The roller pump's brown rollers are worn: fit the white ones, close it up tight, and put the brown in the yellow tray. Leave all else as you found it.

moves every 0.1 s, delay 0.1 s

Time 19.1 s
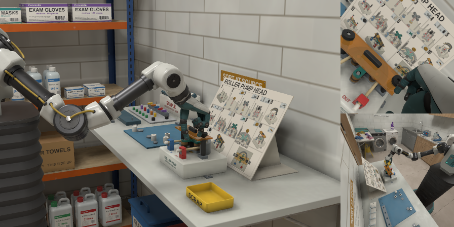C514 R519610593500600500583500556021t515521625i516571625m506544574r490540566l479539560e427592571

R507498529
R499497526
R488497521
R479498514
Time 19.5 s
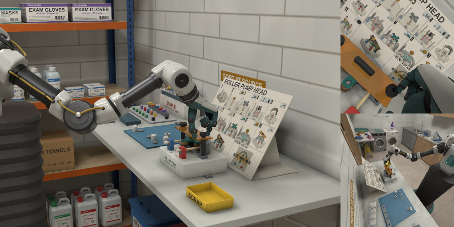C514 R524610599500600500583500556023t515521625i514575625m506544574r490540566l479539560e431591580

R477499499
R481498484i501494500
R496498471i501495500
R512499465i500495500
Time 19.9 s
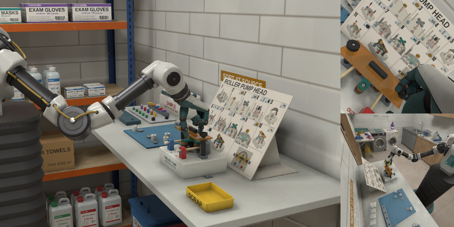C514 R517610601501600500583499556023t515521625i516574626m506544574r490540566l479539560e427595575

R520499485i499499500
R517498514i499501500
R507497528i499502500
R498497526
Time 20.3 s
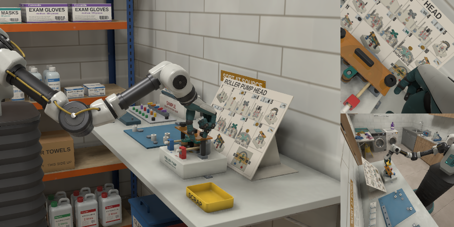C514 R523610594500600501583500556021t515521625i516570626m506544574r490540566l479539560e430590576

R487497522i501503500
R478498518
R476498500i502493499
R480498484i501492499
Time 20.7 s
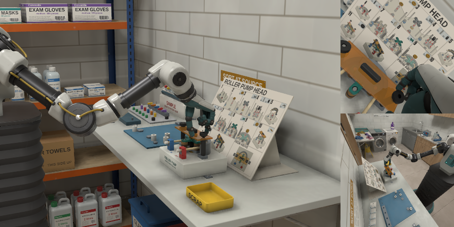C514 R521609603501600500583499556025t515521625i514578626m506544574r490540566l479539560e429594580

R497498470i500497500
R513499466
R519499487i499501500
R516498515
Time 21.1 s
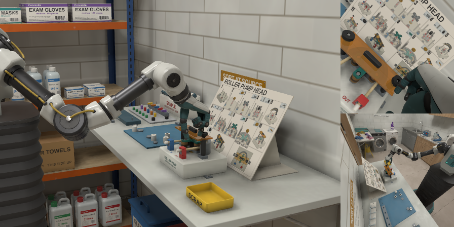C514 R519609593500600500583500556022t515521625i516572625m506544574r490540566l479539560e427592571

R508498529
R500497525
R495498517
Ri502498500
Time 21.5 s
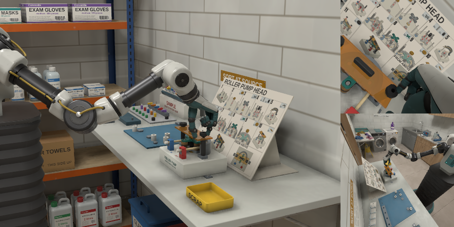C514 R525609599500600500583500556023t515521625i514574625m506544574r490540566l479539560e431591580

R496498501i502496500
hold
Ri501494500
R492499502i501493500
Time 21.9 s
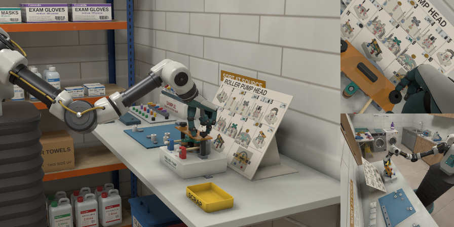C514 R524609601500600500583499556024t515521625i515577626m506544574r490540566l479539560e431591581

R484499506i501492499
R479499502i501491499
R478499490i501490499
R489498475i500492499
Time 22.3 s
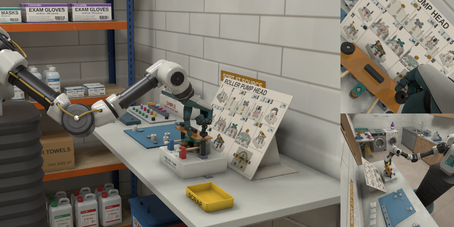C514 R521609603501600501583499556024t515521625i516576626m506544574r490540566l479539560e429594579

R506499466i499497499
R517499477i499503500
R518498505i499505501
R511498525
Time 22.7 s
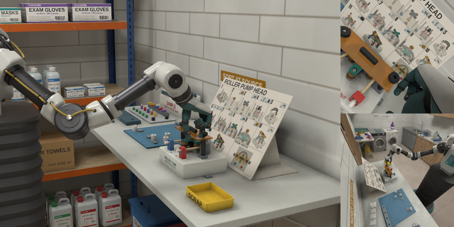C514 R521610591500600500583500556020t515521625i516568625m506544574r490540566l479539560e428591571

R503497528
R492497523i500503500
R481498521
R476498508i502495499
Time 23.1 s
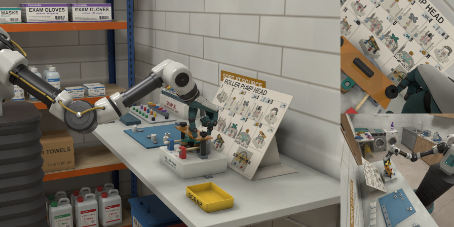C514 R524609600500600500583499556025t515521625i513578626m506544574r490540566l479539560e431591580

R477498491i502492499
R489498475i501494499
R507499465i500495499
R519499476i499499500
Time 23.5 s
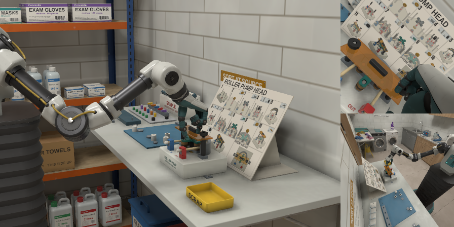C514 R517609599501600500583499556022t515521625i516571625m506544574r490540566l479539560e426595573

R519499504i499501501
R511498525
R502497528i500501500
R499497523
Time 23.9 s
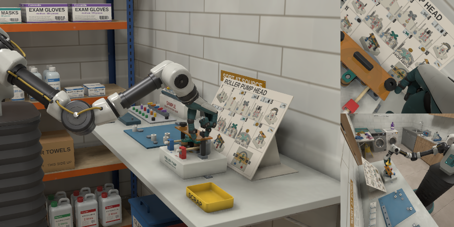C514 R524610596500600500583500556021t515521625i515571625m506543574r490540566l479539560e431590578

R501498517
R504498508
hold
hold
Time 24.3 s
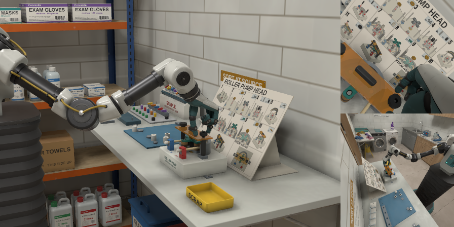C514 R526609603500600500583500556022t515521625i515573625m506544574r490540566l479539560e433590584

R499498500
hold
Rt500506500i500496500
hold
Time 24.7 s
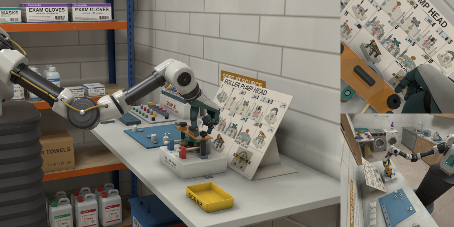C514 R526609603500600500583500556022t515521625i515573625m506544574r490540566l479539560e433590584

Rt500505500i500496500
Rt500505500i500496500
Rt500505500i500496500
Rt500505500i500496500
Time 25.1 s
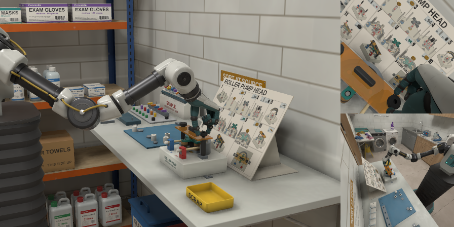C514 R526609603500600500583500556013t515528625i516568625m506544574r490540566l479539560e433590584

Rt500503499i500497499
Rt501509497i501490497m500500497r500501498l500501498
Rt501515495i502484495r500500497l501500497
Rt501516494i502484495m500500497r500500497l501500497
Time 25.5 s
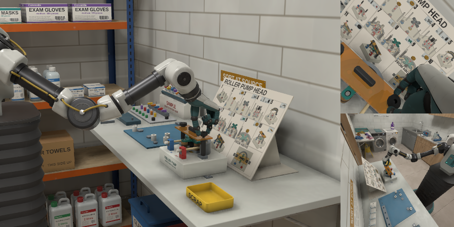C514 R526609603500600500583500556011t515530625i515566625m506544574r490540566l479539559e433590584

R498493501t501516495m500500497r500500497l501500498
R498485500t502516495i502484495m500500497r500500497l500500498
R499484493m500500497r500500497l500500498
R500492480m500500497r500500497l500500498
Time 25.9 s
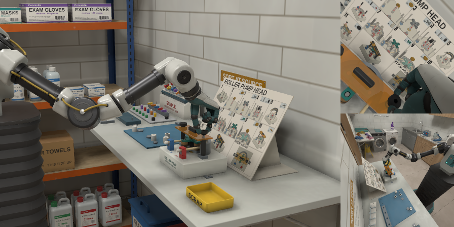C514 R526607603500600500583499556009t515531624i515566625m506544569r490540562l479539556e434589584

R502510468
R503529460m500500497r500501497l500501498
R502547462
R501557471m500500497l500501498
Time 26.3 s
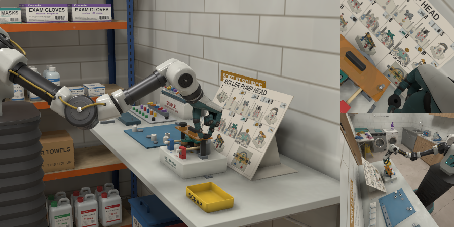C514 R527611591500600500583500556009t515531624i515566625m506544566r490540559l479540553e433587577

R500557483
R499549492m500501498r500501499l500501499
R498537498
R498525500
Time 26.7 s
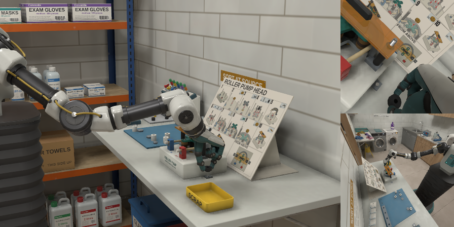C514 R528634582500600501583500556009t515531624i515566625m506544563r490541557l478541551e430590574

R498513500r499502499
hold
R498499501
hold
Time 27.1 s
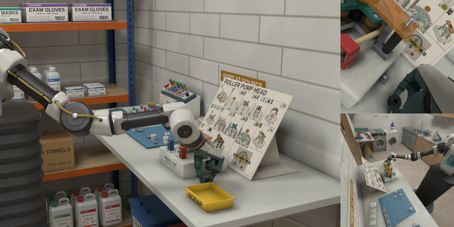C514 R528642582500600500583500556010t515531624i515566625m506545562r490543556l478542551e430591576

hold
Rt501508498i501492498
Rt499500500i500499500
Rt500498500i500502500
Rt500496500i500504500
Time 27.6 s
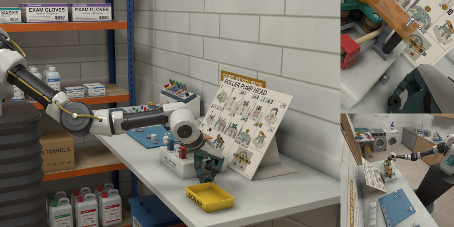C514 R528642582500600500583500556012t514529624i515567625m506545562r490543556l478542551e430591576

Rt501493500i500506500m500499503r500499502l500499501
Rt501493500m500499507r501496503l501497503
Ri500502500m500498507r500499505l501498505
Rm500500506r500499503
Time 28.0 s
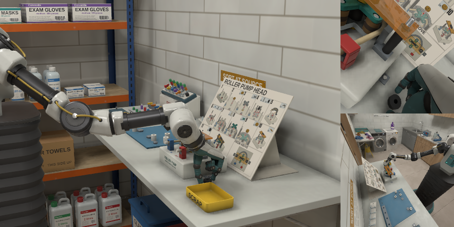C514 R528642582500600500583500556021t515522624i515573625m506543567r490540558l478539553e430591576

R498492500m500500505r500501505l500500502
R498484500m500500502l500500502
R498472502m500500502r500501503
R498460504r500500502l501500502
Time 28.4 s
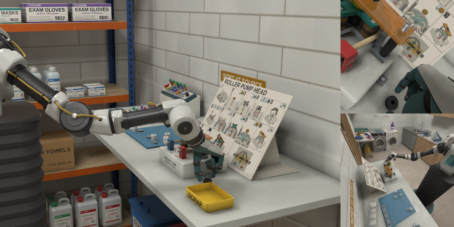C514 R528638582500600500583500556022t515521624i515573625m506543573r490541564l478539557e430591575

R499449511
R499442520m500501501r500499501l500500502
R498443532r500499501
R495448543l500500501
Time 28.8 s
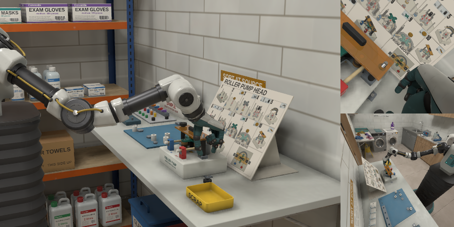C514 R528621586501600500583499556022t515521624i515573625m506543574r490541565l479539559e431589575

R489457552
R480469556
R471480556
R464490553
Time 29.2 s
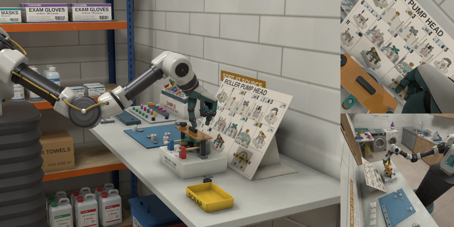C514 R523602609501600500583499556022t515521624i515573625m506544574r490540566l479539560e434589586

R464497547
R470502537
R481503525
R490502514
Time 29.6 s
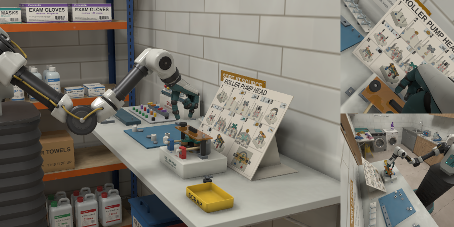C514 R510602627501600500583499556022t515521624i515573625m506544574r490540566l479539560e428598598

R496501505
hold
hold
hold
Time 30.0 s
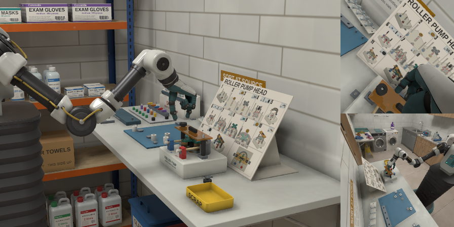C514 R509603629500600500583500556022t515521624i515573625m506544574r490540566l479539560e427600601

R498504501
R499510501
R499513501
R498509502500500500500
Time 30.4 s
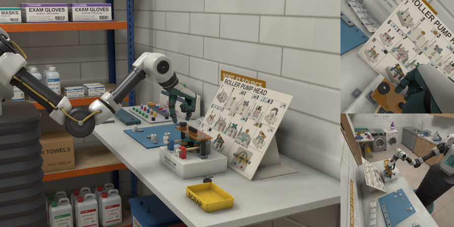C514 R509606629500600500583500556022t515521624i515573625m506544574r490540566l479539560e426601601

R497508505
R497507509
R496504515
R494501518
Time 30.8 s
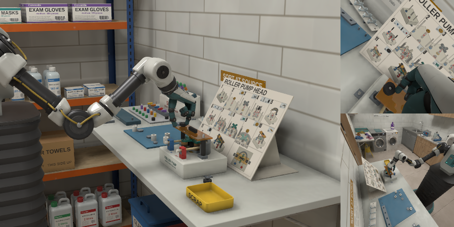C514 R509610631500600500583500556022t515521624i514572625m506544574r490540566l479539560e424602602

R486500519
R479502514i501499501
R478503500i502497501
R482503484i502494500
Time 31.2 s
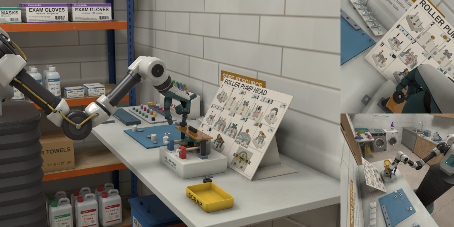C514 R504609638501600501583499556024t515521624i514576626m506544574r490540566l479539560e421604607

R499499469
R514498466i500497499
R519498488i499500500
R515498515i499501500
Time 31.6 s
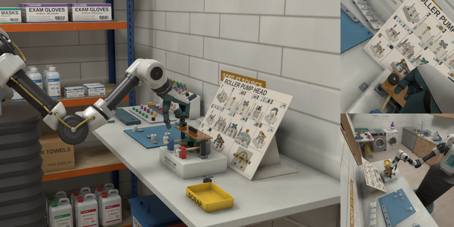C514 R505610626500600500583500556021t515521624i516570625m506544574r490540566l479539560e421605597

R507497529i499502500
R498497527
R486498522i501503500
R479499513
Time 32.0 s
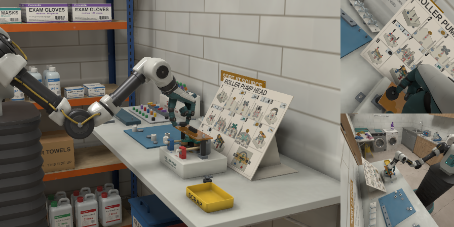C514 R508610635500600500583500556024t515521624i514575625m507544574r490540566l479539560e423603605

R478500497
R482500483i501494500
R498499470i500496500
R514499466i500496500
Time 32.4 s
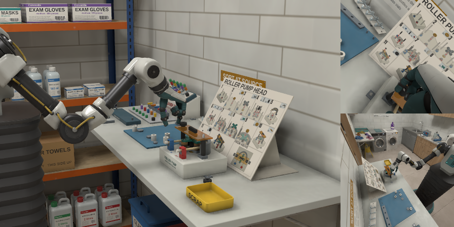C514 R501610634500600501582500557023t515521624i516573625m506544574r490540566l479539560e419607604

R520499488i499499500
R516498515i499501500
R506497529
R497497527
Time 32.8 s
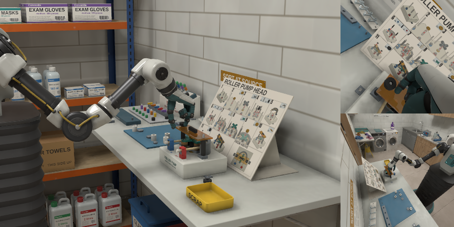C514 R509610630500600500583500556022t515521624i515571625m506544574r490540566l479539560e423603600

R487498520
R479498512i502497500
R477498497
R482499483i501493499
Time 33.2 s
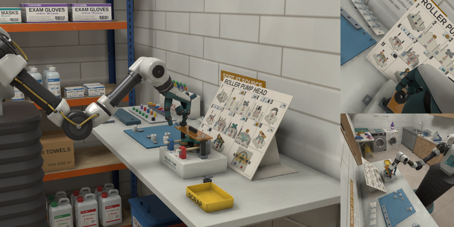C514 R504610638500600500583500556025t515521624i515577626m506544574r490540566l479539560e421604607

R499499470i500495499
R514499466
R519499488i499500500
R516498515i500502500
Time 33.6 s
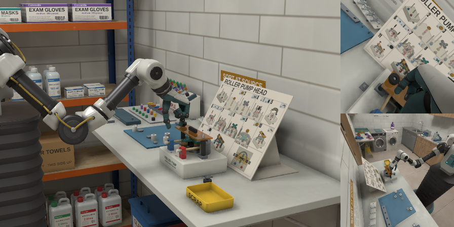C514 R504610627500600500583500556021t515521624i516570625m506544574r490540566l479539560e421605597

R507497529
R497497527
R486497522i501502501
R478498514
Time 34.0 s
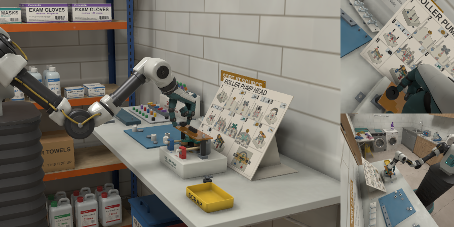C514 R509610635500600500583500556025t515521624i514578625m506544574r490540566l479539560e424602605

R476498498i501493500
R482499482i501492499
R499499469
R515499467
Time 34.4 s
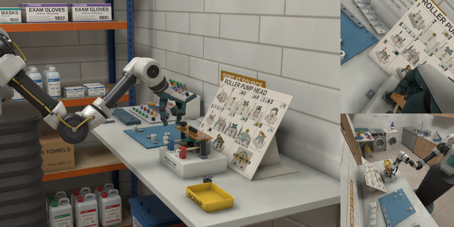C514 R501610633500600500583500556022t515521624i516571625m506544574r490540566l479539560e419607604

R520498490i499501500
R515498516
R506498529i499502500
R499497525
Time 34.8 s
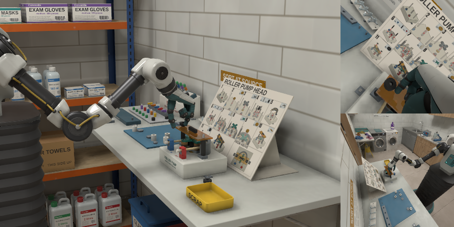C514 R509610630500600500583500556021t515521624i515570625m506544574r490540566l479539560e423603600

R495498517i501502501
hold
Ri502496500
Ri501495499
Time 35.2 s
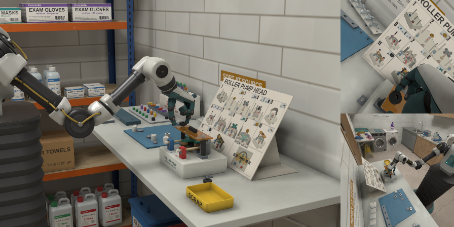C514 R508610636500600500583500556025t515521624i515576626m506544574r490540566l479539560e423602607

Ri501494499
R493499501i501493499
R485499505i501492499
R479499503i501491499
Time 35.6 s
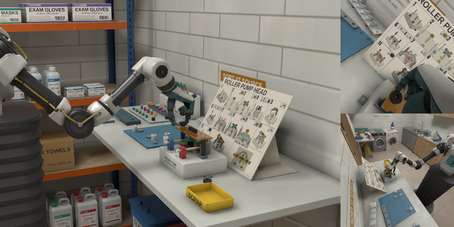C514 R508610636500600501583499556025t515521624i515577626m506544574r490540566l479539560e423603607

R478499492i501489499
R487499477i500490499
R504499466i500497500
R517499474i499503500
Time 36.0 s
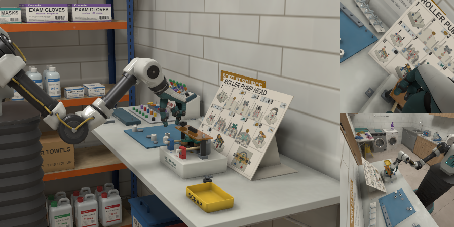C514 R501610632500600500583500556020t515521624i516567625m506544574r490540566l479539560e419607603

R519499500i499505500
R512498523
R503497529
R493497524i500502501
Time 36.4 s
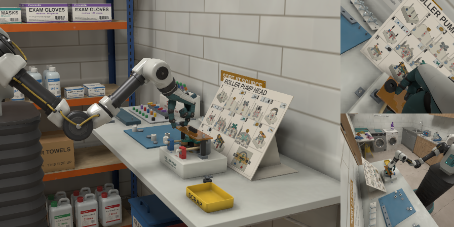C514 R509610631500600500583500556021t515521624i514570624m506544574r490540566l479539560e423603601

R483498518i501501501
R477499507
R478498492i502494500
R488499477i501492499
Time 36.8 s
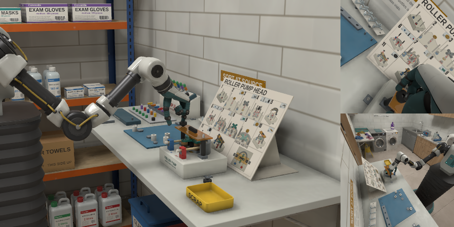C514 R503610637500600500583500556025t515521624i515577626m506544574r490540566l479539560e421605607

R505499466i500494499
R518499472
R519499499i499501500
R512498522i500502500
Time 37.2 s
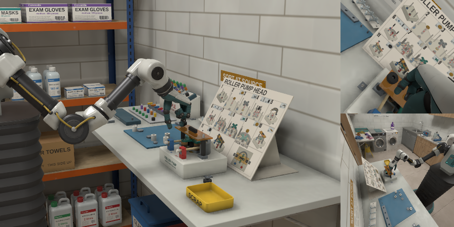C514 R506610626500600500583500556021t515521624i516570625m506544574r490540566l479539560e422605596

R502497529i500502500
R493497524
R482498520i501500500
R476498508
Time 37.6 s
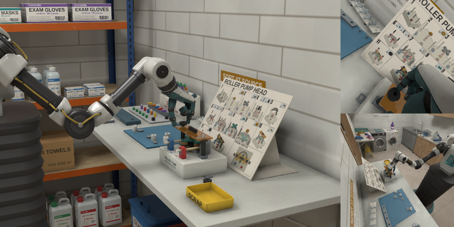C514 R508610636500600500583500556025t515521624i514578626m506544574r490540566l479539560e423603606

R477498492i502492500
R488498477i501492500
R506499466
R518499474i499500500
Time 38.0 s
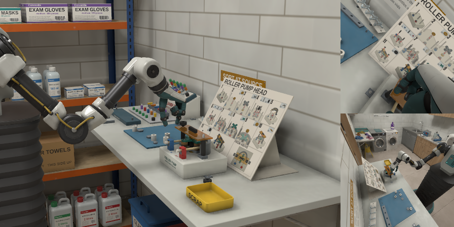C514 R501609632500600500583500556022t515521624i516570626m506544574r490540566l479539560e419607603

R519499500i499502500
R512498523
R503497529
R493497524
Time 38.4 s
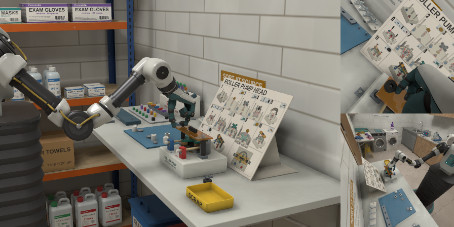C514 R509610631500600500583500556022t515521624i514571625m506544574r490540566l479539560e424603601

R482498519
R476499507
R477499491i502493499
R488498476i501493499
